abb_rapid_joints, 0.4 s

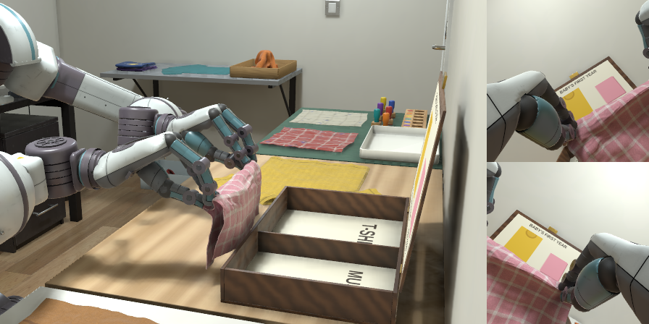R joints 94 53 -76 134 -22 -74 86, 741 -113 136, 81 5 -58, 58 4 81, 0, tips 20 48 153, 30 60 154, 6 61 153. L joints 84 49 -64 134 -21 -69 77, 742 90 141, 81 -9 -58, -57 7 -82, 0, tips 22 -48 153, 30 -59 154, 9 -61 154. Torso joints 280. Base. Camera 1055 -945 438, -28 92 -27, 96 29 0
T_ROB_R: MoveAbsJ [94.4,53.3,-75.8,134.4,-21.8,-74.1,85.7], vmax, fine, tool0;
T_ROB_R: g_MoveTo 0.0;
T_ROB_R: Set_thumb [20.2,47.6,153.3];
T_ROB_R: Set_index [30.4,59.9,154.1];
T_ROB_R: Set_middle [6.2,61.2,153.4];
T_ROB_L: MoveAbsJ [84.4,49.3,-63.9,134.0,-21.4,-69.4,77.3], vmax, fine, tool0;
T_ROB_L: g_MoveTo 0.0;
T_ROB_L: Set_thumb [22.3,-48.0,153.0];
T_ROB_L: Set_index [30.3,-59.2,153.8];
T_ROB_L: Set_middle [9.3,-61.2,154.5];
Set_torso [280.3];
Set_base [0.0,0.0,0.0];

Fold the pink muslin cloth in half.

T_ROB_R: MoveAbsJ [95.2,53.6,-75.3,134.8,-20.6,-74.3,85.2], vmax, fine, tool0;
T_ROB_R: g_MoveTo 0.5;
T_ROB_R: Set_thumb [26.4,86.4,135.0];
T_ROB_R: Set_index [27.4,35.1,141.7];
T_ROB_R: Set_middle [6.7,51.4,148.0];
T_ROB_L: MoveAbsJ [86.0,49.5,-63.5,134.6,-19.3,-70.1,76.5], vmax, fine, tool0;
T_ROB_L: Set_thumb [26.2,-84.5,135.7];
T_ROB_L: Set_index [27.7,-35.5,141.5];
T_ROB_L: Set_middle [7.3,-48.2,147.2];
Set_base [0.1,0.0,0.0];
